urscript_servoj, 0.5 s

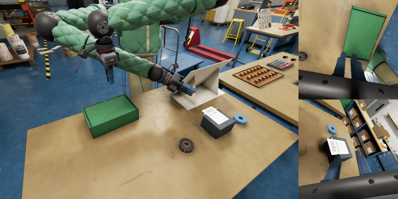R joints 96 22 -116 109 -12 -22 44, 746 216 185, 42 85 -32, 54 6 84, 34. L joints 109 9 -106 87 109 -79 10, 776 -168 293, 0 0 -100, -90 -44 0, 14. Torso joints 680. Base. Camera 1326 -66 611, -78 9 -62, 10 99 1
servoj([1.6689, 0.3795, -2.0176, 1.9028, -0.2058, -0.3870, 0.7703]) # right
rq_move(176) # right
servoj([1.8948, 0.1626, -1.8434, 1.5158, 1.8951, -1.3769, 0.1691]) # left
rq_move(223) # left
set_torso([0.680])
set_base([0.000, 0.000, 0.0000])

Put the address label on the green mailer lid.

servoj([1.7142, 0.2201, -2.0868, 1.7816, -0.2166, -0.3370, 0.7555]) # right
servoj([1.8938, 0.1615, -1.8443, 1.5164, 1.8934, -1.3750, 0.1708]) # left
set_torso([0.681])
set_base([0.000, 0.000, -0.0005])
